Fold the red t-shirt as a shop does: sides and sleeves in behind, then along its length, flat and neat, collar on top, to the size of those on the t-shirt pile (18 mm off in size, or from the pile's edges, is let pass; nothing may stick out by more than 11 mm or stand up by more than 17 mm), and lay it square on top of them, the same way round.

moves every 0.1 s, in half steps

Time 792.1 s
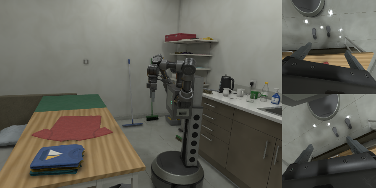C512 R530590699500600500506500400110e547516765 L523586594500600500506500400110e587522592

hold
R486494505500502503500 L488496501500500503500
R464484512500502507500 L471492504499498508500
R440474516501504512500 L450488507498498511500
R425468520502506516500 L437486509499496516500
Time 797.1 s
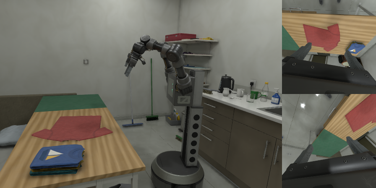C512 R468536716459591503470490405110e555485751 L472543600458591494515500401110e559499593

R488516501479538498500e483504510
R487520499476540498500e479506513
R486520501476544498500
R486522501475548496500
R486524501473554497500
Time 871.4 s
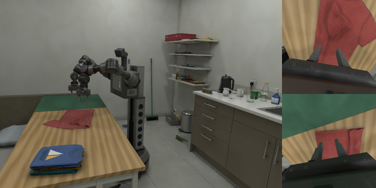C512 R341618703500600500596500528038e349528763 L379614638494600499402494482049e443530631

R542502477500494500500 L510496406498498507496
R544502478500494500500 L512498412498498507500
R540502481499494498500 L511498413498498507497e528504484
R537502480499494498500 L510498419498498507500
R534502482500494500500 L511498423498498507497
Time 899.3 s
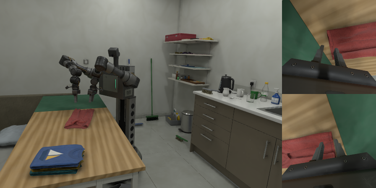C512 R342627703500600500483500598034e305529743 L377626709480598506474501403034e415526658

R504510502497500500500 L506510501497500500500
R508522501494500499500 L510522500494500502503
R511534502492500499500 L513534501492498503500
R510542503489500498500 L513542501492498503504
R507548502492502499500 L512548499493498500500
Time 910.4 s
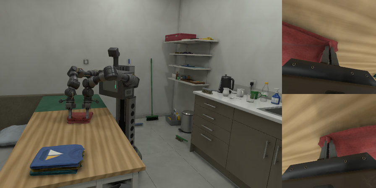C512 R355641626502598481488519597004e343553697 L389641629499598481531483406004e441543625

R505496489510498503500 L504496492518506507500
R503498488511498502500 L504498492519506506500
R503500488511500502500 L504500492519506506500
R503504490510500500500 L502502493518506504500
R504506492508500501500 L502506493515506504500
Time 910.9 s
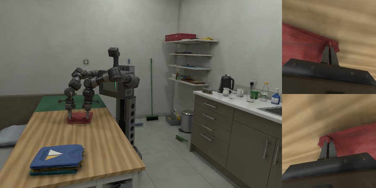C512 R356641623501599490487510599004e356556692 L390641628494600496526498404004e450545620

R502508493507500502500 L501508494512504503500
R501508494506500501510 L502510496510504503510
R501504492500500500500 L501506494500502500500
R502502489494500499520 L501504492488500497522
R501498487490500500500 L502500489481498494500
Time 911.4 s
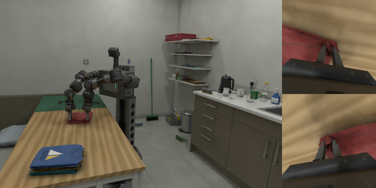C512 R357643621501600493486507599026e362561690 L391643625493600501524502403026e451547619

R499496488489500498512 L503498488481498494512
R501496487492500499500 L505496486485498496500
R504498485494500499510 L505496486489500498510
R504498485494500499500 L505498486
R502496489494500499500 L503498488497500500500
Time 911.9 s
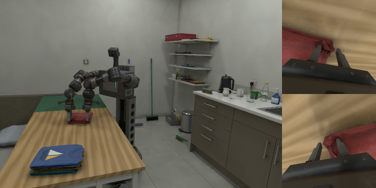C512 R357642617502599486487514598048e360560691 L392642622495599489524490403048e449545621

R500498493
hold
hold
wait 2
L500500500
hold
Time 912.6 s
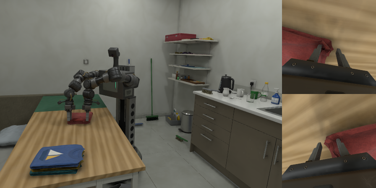C512 R357642616502599485487516598048e360560691 L392642621496599488524490404048e449545621

hold
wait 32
R498474504 L500476503
R494452509 L500454503e505464511
R488442514 L498444507
R484452522500500500497 L494450512500502500497
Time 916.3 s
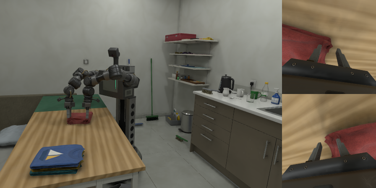C512 R356634618502599485487516598048e357554692 L392635622495599488524490404048e450540622

R471460528500502500500 L485460516500504500500
R463468534502506499495 L473466520502508499495
R451472545504508499500 L458470528504512499495
R440472554504510499495 L446470534506516501500
R430478561504514499500e430462543 L435476540507520502495
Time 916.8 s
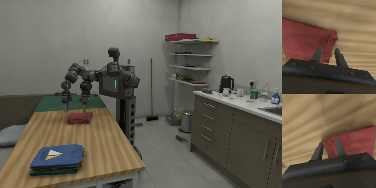C512 R346626627501599486492514599038e343545699 L384626628495599491516492402040e445535627

R426482564504516499495 L426482544507522502500
R423488568506516501500 L421488548507524502495e439496539
R424492565506516501495 L424492545507524502500
R430496561506514501500 L431494541507522502495
R440496551504512499495 L442496535507518502500
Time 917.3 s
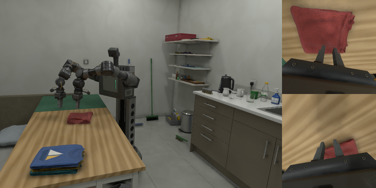C512 R327623644499599490505510599028e326539712 L365623639492600499496498400025e430535636

R465498530 L464498522504512502495
R487500512503504500497
hold
hold
hold
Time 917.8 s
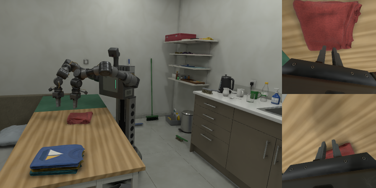C512 R322623647499600492509509599020e323538715 L361623641491600501491500400020e427536638

B500500505
B500500518
R503498498 B500500537
R506498495 L506500495 B500500553
R508498494 B500500561
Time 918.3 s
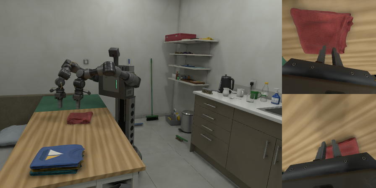C512 R333623637500600491500509600020e328538704 L371623635491600500500500400020e438536637

B500500561
B500500554
R497500502 B500500539
R497500502 B500500520
R494500502 L496500501
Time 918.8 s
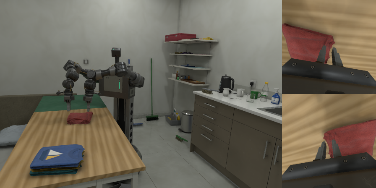C512 R356623620501600492483508598020e339538685 L394623624491600499517500401020e459536638

L494500502
R497500502
hold
hold
hold
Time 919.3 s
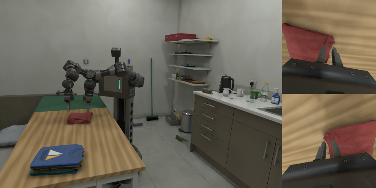C512 R355623620501600492483509598020e338538685 L393623624491600499517500401020e458536638

hold
R501508494506500501515 L499510496503500500515
R505516486511500502529 L499520491504500499529
R510526480514500502500 L498532484507502500500
R509532479515500504500 L497538482509502499500
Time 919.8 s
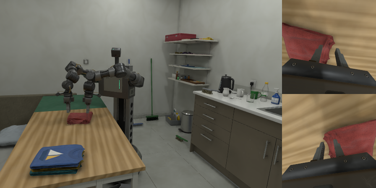C512 R356626618501600498483502599037e346542681 L393626623491600501517503401049e457539637

R509540481515502504500 L498544487509500499500
R507546482514500502500 L497550490507500500500
R506548488508500501500 L500550493
R504550492504500502500 L501552494
R500552497 L500550500
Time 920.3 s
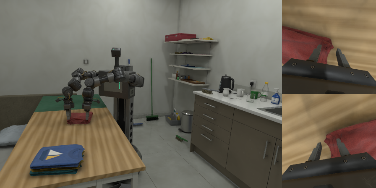C512 R357637614499600508484492598049e362555673 L393638620492599507516508402049e454548635

R498554501 L498548501
R498550501500500500500 L500540500
R500542500 L500534500
R502524499 L500518500
hold
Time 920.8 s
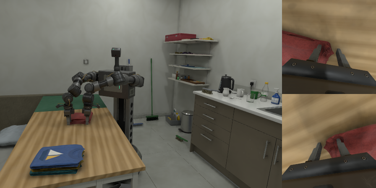C512 R357648614499600508484492598049e362563672 L392647620492599507516508402049e453555634

L500506500
hold
hold
hold
hold
R498508501504500502500e519520496 L500506500506502501500
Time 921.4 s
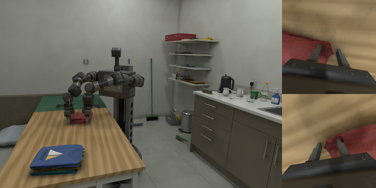C512 R357648614498600508484492598049e363563672 L392648620491599507516508402049e454555634

R500508500505500504495e538538495 L500506500511502502495e499504498
R502508499504500502500e534536495 L498506501512502503500
R503508500503500500500e518520497 L500506503507500502500
R500506500500500500497e500504497 L498506504
R500506500500500500490e491490501
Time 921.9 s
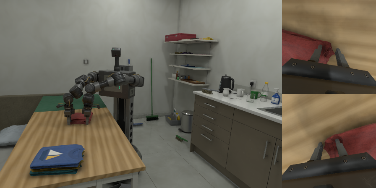C512 R357648615496599511484488598042e369569671 L392648620489599513516515402045e454556634

R500506500500500500497e488488501 L498506504503500500495
R498508501500500503500 L499506506
R498506504502500506495e514514495 L498506504504500502495
R498506507502500506500e515518497 L499506506504502502500
L498506507505502504495
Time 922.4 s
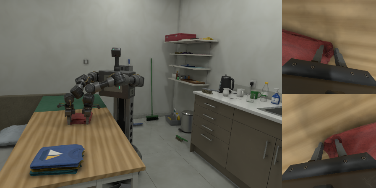C512 R357648616493599512484487598034e370569671 L392648621488598515515517403035e455556633

R500506503501500502495 L499506508507500502500
R500506503 L499506508507500502495
R501506502502500499495e503508498 L499506508
R501506504 L499504508501500502495
R501508504502500499495 L497504510
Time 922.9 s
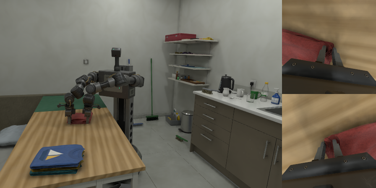C512 R357648617493599513485486598024e370569671 L392648623486597519514521403021e456557633

R501506504 L498504507500500503497
R501508502502500499497
R501508502e490490503
R501508502502500499496e487484502 L500504503500500500496
R500506503
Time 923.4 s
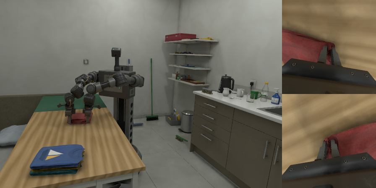C512 R357648618493599514485485598014e369567671 L392647624485597518514520403014e458557632

R496506508503500500496 L500504503500500500496
R495506511504500502500 L499504506
R497506510503500500497 L499504508500502500497
R498506507
R497506502502500499497 L498504504500500500497
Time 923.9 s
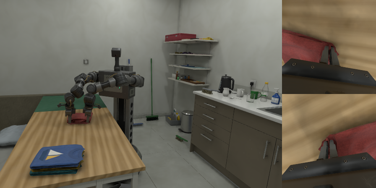C512 R357648619492598516485483597007e367565672 L392647625485597518514520403007e458557632

hold
hold
hold
hold
R498506501500500500505 L500504503502500499505
hold
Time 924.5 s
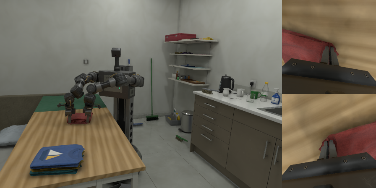C512 R356648619492598516485483597005e368566671 L392647625485597518514521403005e458557632

hold
hold
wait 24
R497506510 L498504507
R496506515 L496504515
R495506524 L495504524
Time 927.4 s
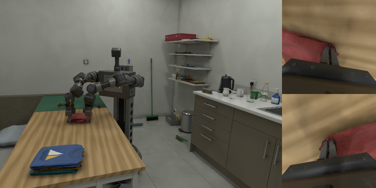C512 R356648621492598516485483597005e365564672 L391647627485597519514521403005e458557632

R494506526 L496504528
R494504529 L495504531
R494504532 L494504532
R493504535 L495504534
R493504538 L494504536
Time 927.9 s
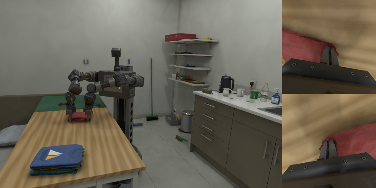C512 R355647628492598516485483597005e352559675 L390647634485597518514521403005e458557632

R494504539 L493504538
R494504536 L493504538
R494504536 L494504536e491498504
R493504535 L495502534e495492504
R494504532 L495502534e492500503
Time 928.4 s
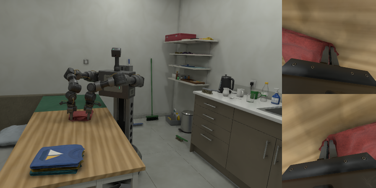C512 R354648637492598516485483597005e341555679 L389647642485597518514521403005e457556632

R494504529 L495504531e492502503
R494504526 L496504525e492502503
R495504521 L497504520e498500501
L498502514e500502500
R498504507 Le500502500
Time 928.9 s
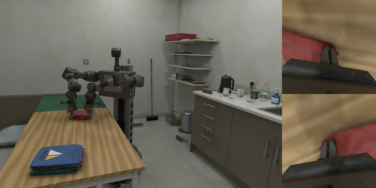C512 R353647641492598516485483597005e336554682 L388647647485597519514521403005e456556633

hold
hold
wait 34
R499504498493500498510 L500504497489500495510
R501502494486500495519 L501504492478498494520
R500502490484500495500 L500504490477498492500
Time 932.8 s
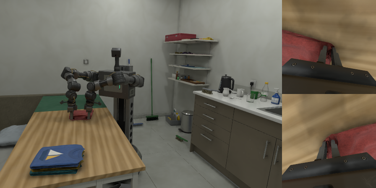C512 R353647641494599510484489598022e333554683 L388647646487599510515512402023e454555634

R502502489486498495519 L499502488484498495518
R502502486 L502502486
R503502488497500500509 L503502488497500500509
R502504486503500500500 L505504486503500500500
R502504489508500501505 L503504488508502501505
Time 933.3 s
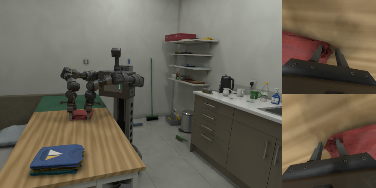C512 R353648638495600508484492598048e331554684 L388647644488599506516508402048e453553635

R501504492511500502500 L502504489508502501500
R502502493508500501500 L501504492508502501500
R501502494
hold
R500502500500500500500
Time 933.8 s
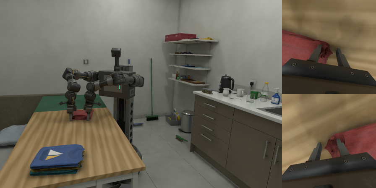C512 R354648636495599512484487598048e337555681 L388648642488599512515513402048e454555634

hold
hold
R498502501503500500495 L500502500501500502495
R498502504 L500504503503500500500
R498502507504500502500 L499504506504500499500
R498502507506500501495 L499504508504500499495
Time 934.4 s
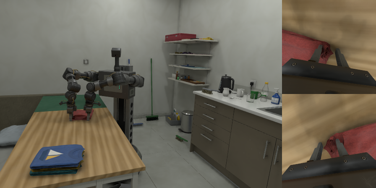C512 R353648637494599514484485598043e338555680 L388648643487598513515515402044e455555634

R498502507 L498504511506500501500
R499502506506500501495 L499504508506500501495
R499502508506500501500 L499504508507502502500
R500502507506500501495e514494495 L498504507507502502495
R499502506506500501500e517496493 L497504510508502501500
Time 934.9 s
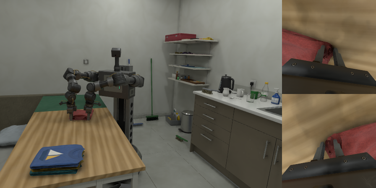C512 R353648639494598519484480597029e340555679 L388648644486598517514519403029e456556633

R499502506508500501495e521498492 L499504508508500501495
R499502506508500501500 L499504508508500501500
R498502507510500503495 L498504507511502502495
R498504507511502502500 L497504510513502501500
R498502504511502502497e539504486 L498504507512502503497
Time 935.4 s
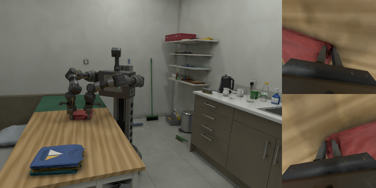C512 R353648640492596526485473595019e346556677 L388647645486596525514527405019e456558632

R500502503508500501500 L499504506508502501500
hold
R498504501
hold
hold
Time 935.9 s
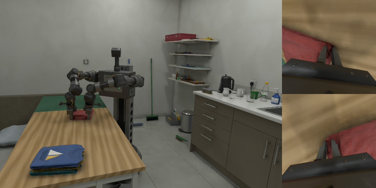C512 R353648640492595530485469594017e350556676 L388647646485595528513530405017e457559632

R498504504507500502496 L499504506507500502496
R498504507512500503500 L499504508514500502500
R499506508517500503495e555516484 L499506508517502503495
R498506507514500502496 L498506507514502502496
R499506506508500501497 L498506507508502501500
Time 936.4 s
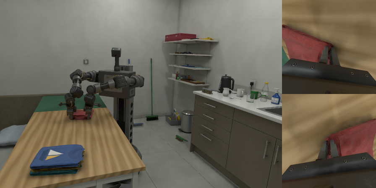C512 R353648641491592538486461591010e358558673 L388647647484592537511539408008e458561631

R498506504504500502497 L498506507504500499497
R498506504503500500500 L498506504
R498504501501500502497 L500506503500500500500
R498504501500500500500
L500506500500500500497
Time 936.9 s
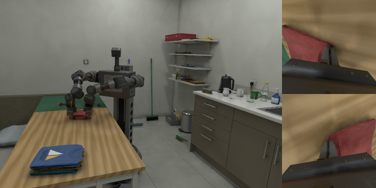C512 R353648642490591540486459590005e360559673 L388647647484591538511540409005e458562631

hold
hold
R497500500497500500505 L498500501497500500505
R497494500493500498500 L500496503493500498500
R497488502488500497500 L500488503488500497500
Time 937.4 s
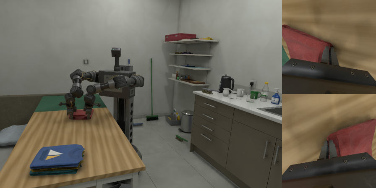C512 R353647642491592537486462591005e357557674 L388647647484592535512537408004e458561631

R498482501485500496500 L500482503485500496500
R500478503484500495500 L500476503485498496500
R501476502482500496500 L500476503483498497500
R501476502482500496500 L500478503483498497500
R501478502485500496500 L500480503484498495500
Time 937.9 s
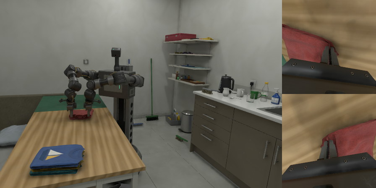C512 R353642642494597523485477596005e342548680 L388642648487597522514524404004e456554633

R498482501488500497500 L500482500486498495500
R500486500490500497500 L500484500490500497500
R500492500493500498500 L500492500494500499500
L500496500497500500500
hold
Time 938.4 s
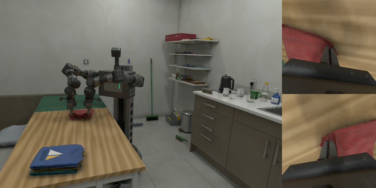C512 R352639642496598517484483597005e335545684 L388639648489598516515517403004e455550635

hold
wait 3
R500504500497500500500 L500506500496500498500
R500510500492500499500 L500512500492500499500
R500518500489500498500 L500518500489498498500e486498508
R500520500486500498500 L501520502486498498500
